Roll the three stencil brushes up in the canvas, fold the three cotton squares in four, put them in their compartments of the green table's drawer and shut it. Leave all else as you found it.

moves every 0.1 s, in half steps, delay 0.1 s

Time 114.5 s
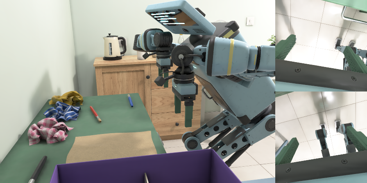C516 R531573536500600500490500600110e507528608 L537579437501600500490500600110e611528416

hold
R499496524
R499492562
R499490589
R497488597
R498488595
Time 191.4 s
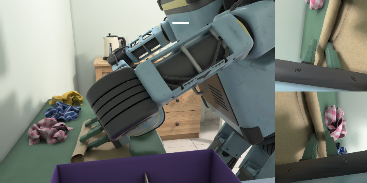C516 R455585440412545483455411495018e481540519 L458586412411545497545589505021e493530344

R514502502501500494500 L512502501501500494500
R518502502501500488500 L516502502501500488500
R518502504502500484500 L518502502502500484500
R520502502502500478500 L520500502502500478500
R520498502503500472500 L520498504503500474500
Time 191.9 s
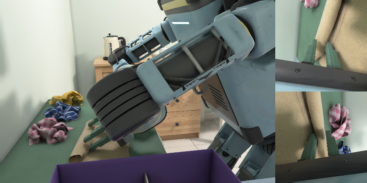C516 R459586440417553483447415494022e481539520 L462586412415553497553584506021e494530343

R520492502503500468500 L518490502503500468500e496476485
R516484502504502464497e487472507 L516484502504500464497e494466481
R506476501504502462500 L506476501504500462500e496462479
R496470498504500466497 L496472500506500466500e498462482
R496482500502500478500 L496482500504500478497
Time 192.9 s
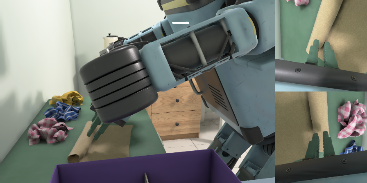C516 R462580441443581487419441491010e478531523 L464580413441581501581559509012e493520337

R522504502501502486500 L519504496499502488500
R544508505505506472505 L539510492497504474503
R554508504505508468500 L545510491498506466500
R554510504506510466503 L545510491498506466503
R552510504504510466500 L545508489498506466500
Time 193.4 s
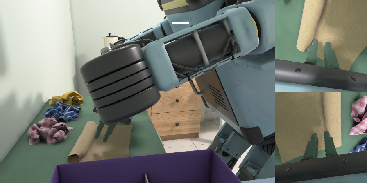C516 R471581442458591491410458493018e478532521 L472582411458591501591542506018e494519335

R552508504504508466503 L547510489498506466503
R554508504506508466500e501508490 L545508489499506468500e503490488
R554508502506508466503 L545508489499506468500
R552506502506508466500 L545506489498506466500
R548506503505508468500 L543506491497506468500
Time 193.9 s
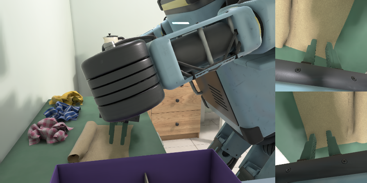C516 R485584442488599498401488500024e479536519 L485584408488599501599512500021e495517331

R530504503502506482500 L527504495498504480500
R510500501501502494500 L508502499501502494503
L500500500500500500500
hold
hold
hold
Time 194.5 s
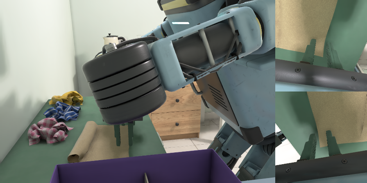C516 R490584443500600500400500503024e480538518 L489585407500600500600500497024e496518331

R492522501 L494522499
R486540500 L490540501
R490536501 L492536501
R496518500 L496518500
R500508500 L500508500
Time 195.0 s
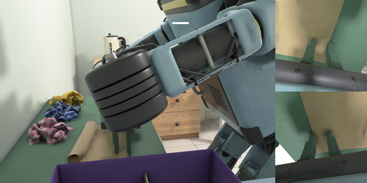C516 R488590443500600500400500503024e481540519 L488591407500600500600500497024e496521331

L500504500500500500497
hold
L500504500
hold
hold
R500506500500500500495 L500504500500500500497
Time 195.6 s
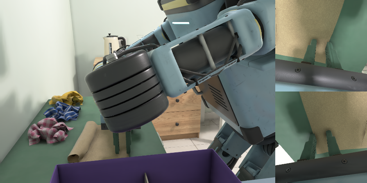C516 R488590443500600500400500503024e481540519 L488591407500600500600500497022e496521331

hold
hold
hold
R500506500500500500495 L500504500500500500495
hold
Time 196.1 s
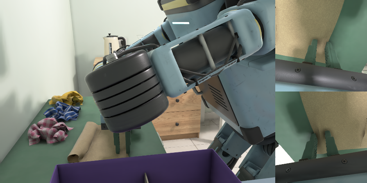C516 R488590443500600500400500503019e481540519 L488591407500600500600500497019e496521331

hold
hold
R500506500500500500495 L498504500500500500496
hold
L498504500500500500497
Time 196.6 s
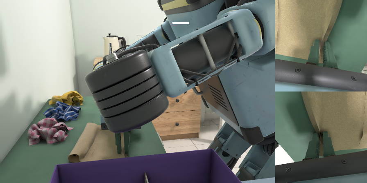C516 R489590443500600500400500503009e481540519 L488591407500600500600500497010e496521331

hold
R500506502502500500497
hold
R500506502500500500503
L500504500
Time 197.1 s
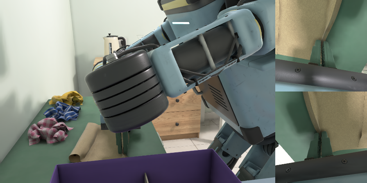C516 R489590443500600500400500502005e481540519 L488591407500600500600500497005e496521332

R500506502500500498497 L500504500500500502497
hold
hold
R500506502502500500504
hold
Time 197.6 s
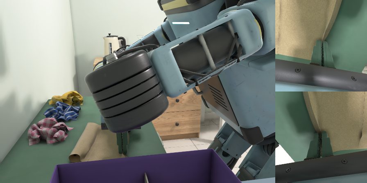C516 R489590443500600499400500502005e481540519 L488591407499600500600501497002e496521332

R500506500500502500504 L500504500500500498504
hold
hold
hold
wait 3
R504498502500500496500 L502496498500500496500
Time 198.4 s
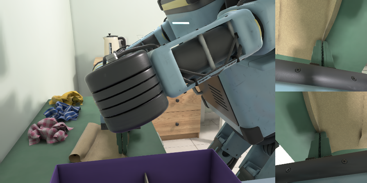C516 R489590443500600500400500503002e481540519 L488591407500600500600500497002e496521332

R510490503501498492500 L508490501499498492500
R526486505500492484500 L532488505500492484500
R541488508501486476500 L557488508501486476500
R543492511501484476500 L563492509501484476500e502508500
R535496508502486478500 L553496510500488480500
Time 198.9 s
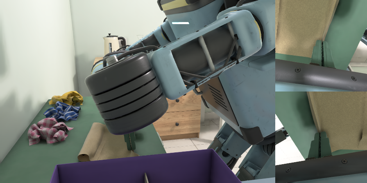C516 R495588444514599501401514496002e481540520 L496588408514599501599486504002e496522332

R533498508502488480500 L547498509502488480500
R530498505502490482500 L543498509502490482500
R518498504501494490500 L528500505501494488500
R506500501500498496500
R502500500
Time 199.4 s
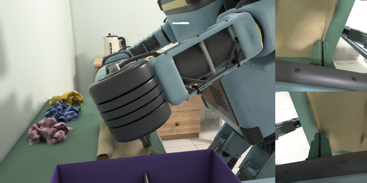C516 R502587446527596504405527488002e482541520 L507588410527596503595472512002e497525332

hold
L500500500
R498496500 L498494500
R492474499500500498500e490482499 L492474499500500498500
R484452498500502496500e482470498 L482452498500502496500
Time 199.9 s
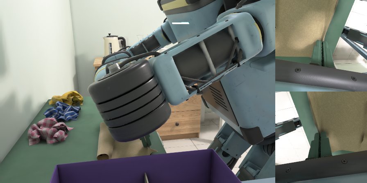C516 R501585446528596504405528488002e481540519 L506585410528596504595472512002e497523332

R474438497501502494500e476456497 L472440497500502496500
R464436496e470442497 L464436496500500496500
R454440495500500496500e472444495 L456440495501500494500
R449448492501500494500e479454492 L449448492501500494500
R441456492e479448492 L440458494500500496500
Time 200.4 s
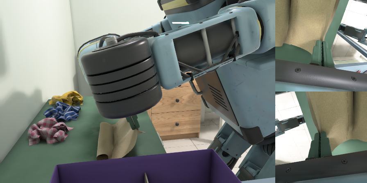C516 R492571445531595504406532489002e476529519 L497571409532595504594468511002e495516331

R436468493500500496500e481450492 L436468493500500496500
R434480495500500496500 L434480493500500496500
R432490493500500496500 L432490493500500496500
R432502493500500496500 L433502491500500496500
R434512493 L435512491500500496500
